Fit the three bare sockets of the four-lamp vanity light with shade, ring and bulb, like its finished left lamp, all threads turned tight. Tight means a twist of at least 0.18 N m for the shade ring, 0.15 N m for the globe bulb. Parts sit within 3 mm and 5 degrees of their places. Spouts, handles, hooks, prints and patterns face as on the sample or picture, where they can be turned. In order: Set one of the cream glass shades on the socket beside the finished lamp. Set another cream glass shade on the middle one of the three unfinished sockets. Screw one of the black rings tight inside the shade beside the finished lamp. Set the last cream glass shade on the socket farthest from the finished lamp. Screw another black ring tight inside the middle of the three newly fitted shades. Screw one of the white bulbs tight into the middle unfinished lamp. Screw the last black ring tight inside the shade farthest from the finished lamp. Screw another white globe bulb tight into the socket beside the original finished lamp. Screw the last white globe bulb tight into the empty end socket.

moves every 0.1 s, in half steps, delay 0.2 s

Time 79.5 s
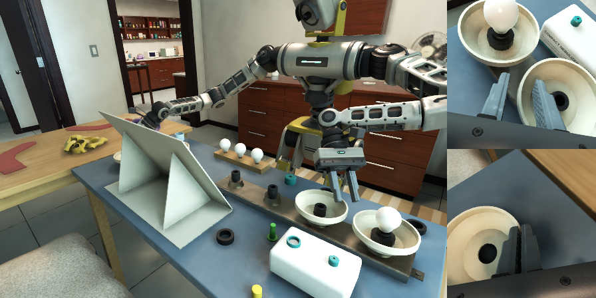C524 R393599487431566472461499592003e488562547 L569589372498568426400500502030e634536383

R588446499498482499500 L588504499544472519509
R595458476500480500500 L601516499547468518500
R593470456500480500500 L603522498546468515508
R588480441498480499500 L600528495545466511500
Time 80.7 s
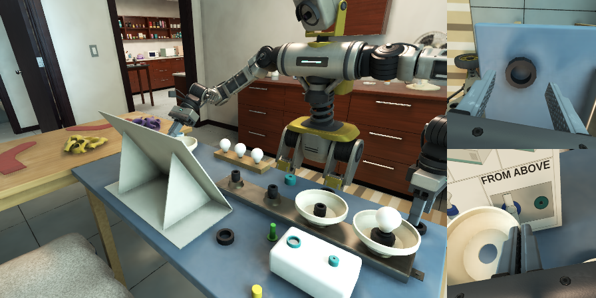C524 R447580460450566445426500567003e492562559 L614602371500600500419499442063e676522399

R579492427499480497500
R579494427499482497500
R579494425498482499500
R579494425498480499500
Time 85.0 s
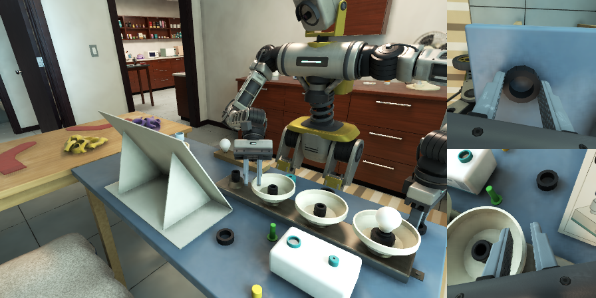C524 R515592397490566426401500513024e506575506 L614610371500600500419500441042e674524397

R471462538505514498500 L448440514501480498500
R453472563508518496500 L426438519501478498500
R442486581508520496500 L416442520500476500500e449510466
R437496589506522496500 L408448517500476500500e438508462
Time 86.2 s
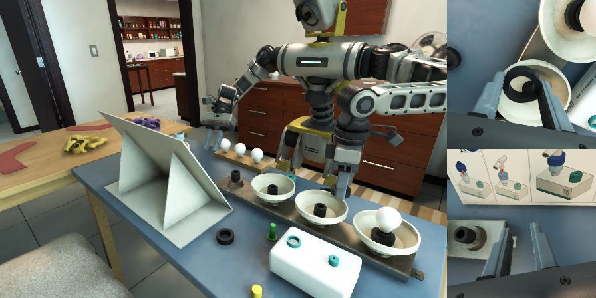C524 R482583443469574441413502549024e495571539 L563585375500600500456501410042e637528382

R435502589502520501500 L482526497498492499500
R435504589502520501500 L498516499
R437504589502520501500 L500506500
R437502589502520501500
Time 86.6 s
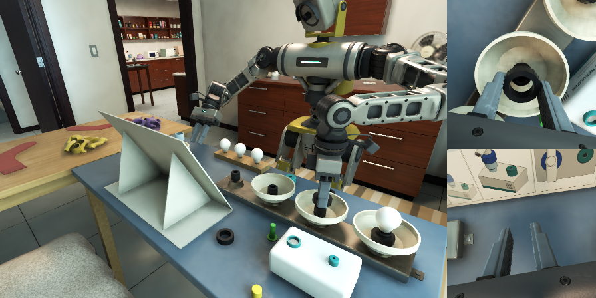C524 R468584463460575448421501562024e494564558 L555590374501600500465500406042e626531382

R436502591501522503500
R436504591499522502500e520442567
R437504589499520502503
R435506589499520504500
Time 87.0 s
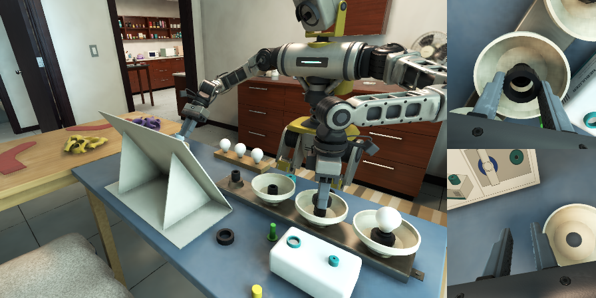C524 R454584483452575455432500573024e496551576 L554590374500600500465500406042e626531382

R437510588499522504500
R444520581499522504500
R453530568499520504500
R469534542500514504500
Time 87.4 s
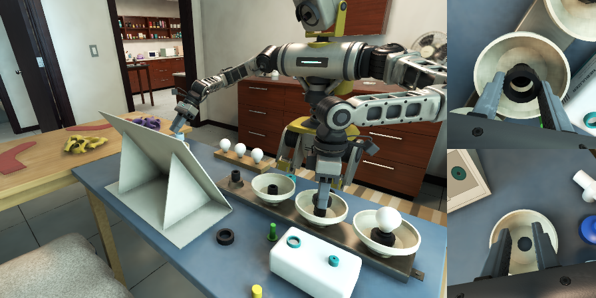C524 R440586502444573462444501583027e503545586 L555590374500600500465500406042e626531382

R487530517501508503500
R497516503
hold
hold
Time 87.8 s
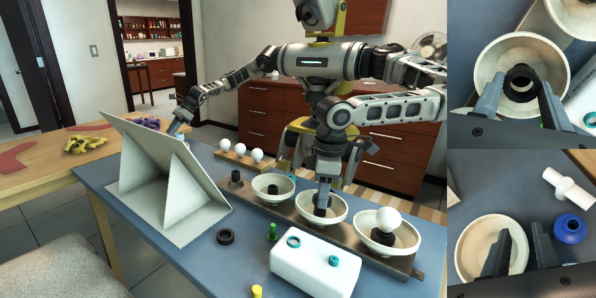C524 R434593509439572467452500588027e508550588 L555590374500600500465500406042e626531382

R502500501
L500504500
L499508502
L499510502
L500512500
L500512500
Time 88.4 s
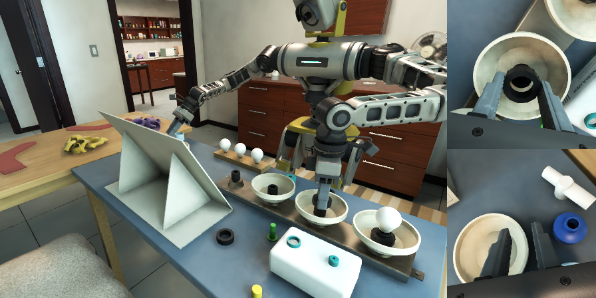C524 R435593509439572467452500588027e508551588 L554591375500600500465500406042e626531382

L500510500
L500510500
L500510500
L500510500
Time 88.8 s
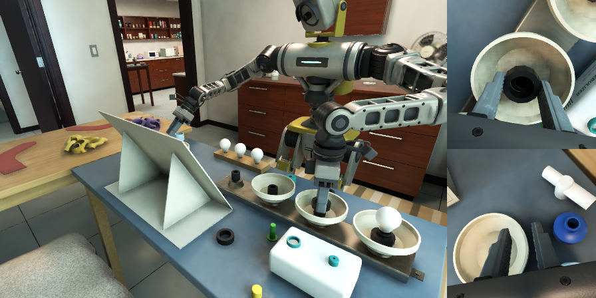C524 R435593509439572467452500588027e508551588 L554593375500600500465500406042e626532382

L500510500
L500512500
L500510500
L500510500
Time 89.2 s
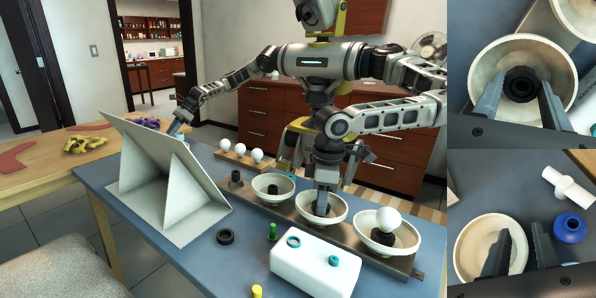C524 R435593509439572467452500588027e508551588 L554595375501600500465500406042e626533382

L500508500
L500500500
hold
hold
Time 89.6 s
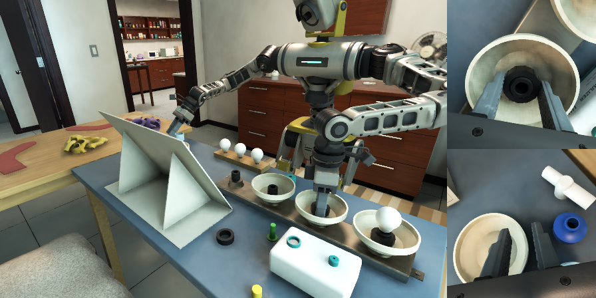C524 R435593510439572467452500588027e508551588 L554597375500600500465500406042e625534382

hold
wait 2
L500502500500538500500
L500502500502576501500
L500502500502598501500
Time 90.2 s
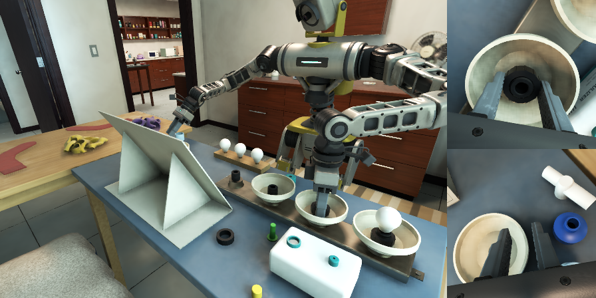C524 R435593509439572467452500588027e508551588 L554597375500600500465500406042e625534382

L500502500500610500500
L500502500500616500500
L500502500500618500500
L500502500500616500500
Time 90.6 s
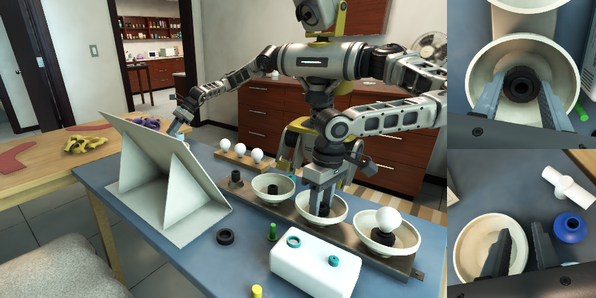C524 R435593509439572467452500588027e508551588 L554597375500600500413500450042e626533382

L500502500500616500500
L500502500500618500500e501488498
L500502500500618500500
L500502500500616500500
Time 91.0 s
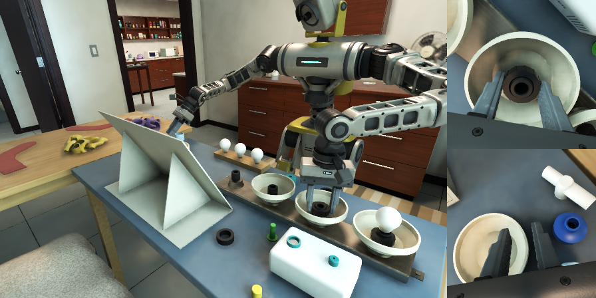C524 R435593509439572467452500588027e508551588 L554597375500600500407500536042e626532382

L500502500500616500500
L500502500500618500500
L500502500500618500500
L500502500500616500500
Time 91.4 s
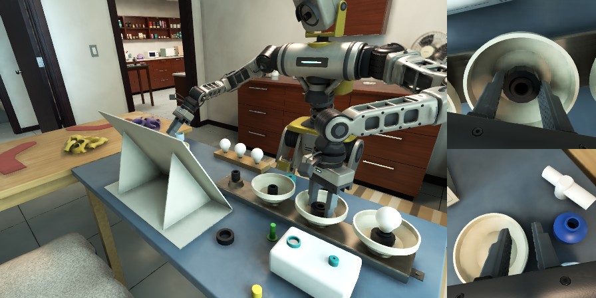C524 R435593509439572467452500588027e508551588 L554597375500600500458500591042e625531382

L500502500500616500500
L500502500500618500500
L499502502500618500500e496490499
L499502502500618500500
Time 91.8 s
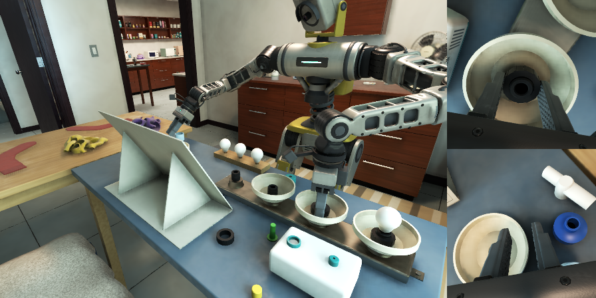C524 R435593509439572467452500588027e508551588 L554597374500600500554500584042e625530382

L499500502500618500500
L499500502500616500500
L499500502500616500500
L499500502500618500500
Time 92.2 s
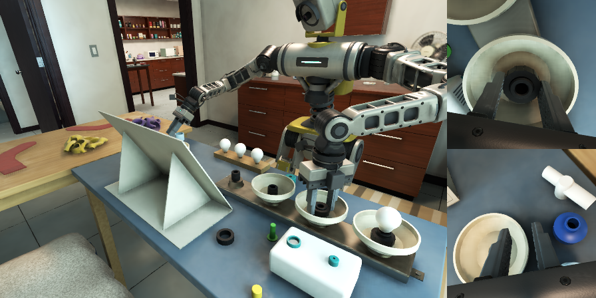C524 R435593509439572467452500588027e508551588 L554597374500600500599500511042e625529381

L500500500500616500500
L500500500500600500500
L500500500500582500500
L500500500500556500500
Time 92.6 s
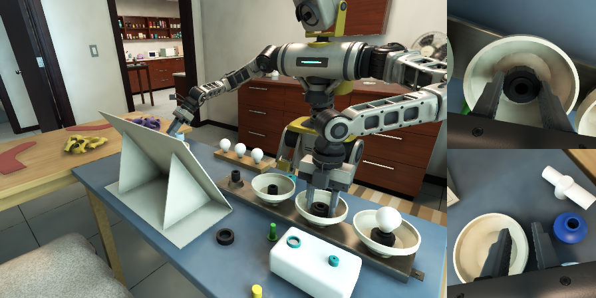C524 R435593509439572467452500588027e508551588 L554597374500600500572500431042e625528381

L500500500500532500510
L500500500500506500509
L500500500500484500500
L500500500500456500500e498494499
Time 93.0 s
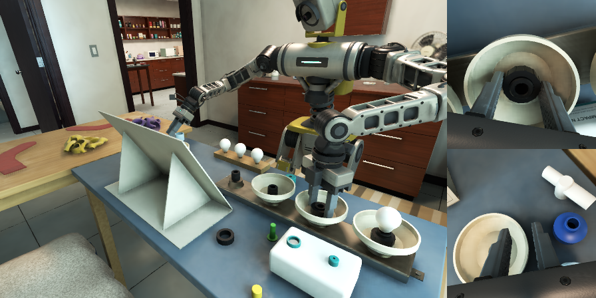C524 R435593509439572467452500588027e508551588 L554597375500600500535500406052e625528381

L500500500500428500500
L500500500500406500500
L500502500500390500500
L500500500500384500500
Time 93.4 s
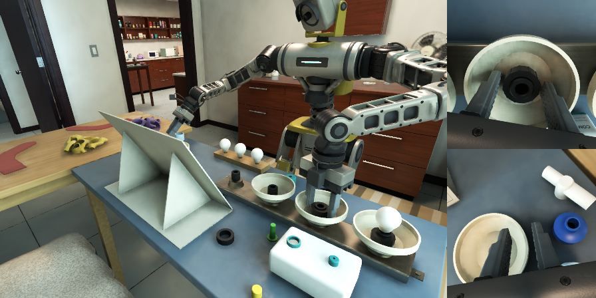C524 R435593509439572467452500588027e508551588 L554597375500600500562500422051e625527381

L500500500500382500500
L500500500500382500500
L500500500500382500500
L500500500500382500500e500500500
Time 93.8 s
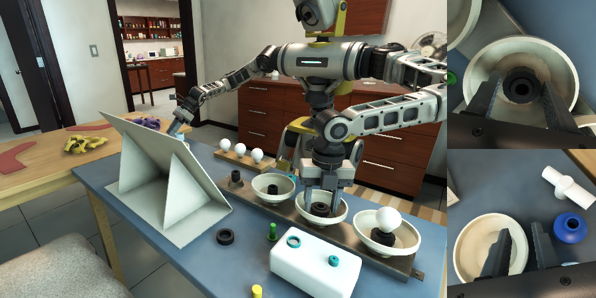C524 R435593509439572467452500588027e508551588 L554597375500600500599500484051e625529381

L500500500500382500500
L500498500500382500500
L502500501500382500500
L500500500500382500500
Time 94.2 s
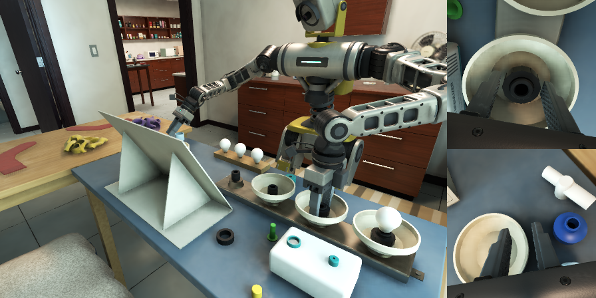C524 R435593509439572467452500588027e508551588 L554597375500600500566500575051e625529382

L500500500500382500500
L500500500498382499500e500500500
L500500500498382499500
L498500499500382500500
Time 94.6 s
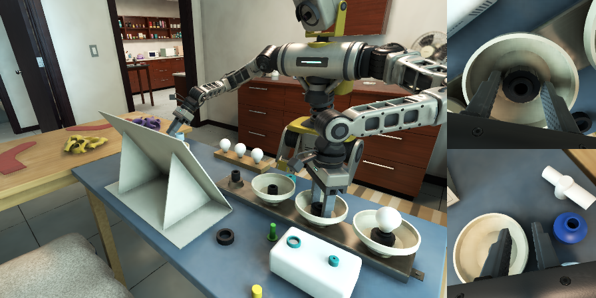C524 R435593509439572467452500588027e508551588 L554597375500600500483499598051e625531382

L500502500500382500500
L500500500500382500500
L500500500500382500500
L500500500500382500500e500500500
